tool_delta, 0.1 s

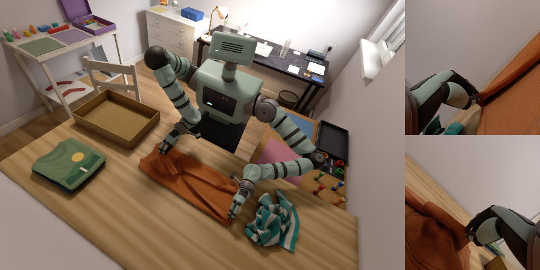R -83 716 502, -35 87 -36, -57 -50 -65, 0, tips 13 36 102, 18 48 104, 3 48 104. L 204 758 256, -35 70 -62, 34 71 62, 0, tips 13 -36 103, 17 -48 106, 4 -45 104. Base. Camera 794, 9 75 66, 99 -12 0

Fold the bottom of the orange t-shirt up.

R500489507497500505500t501510496i499492497m500498498 L499504501502500500500t502488495i500512495m500503499
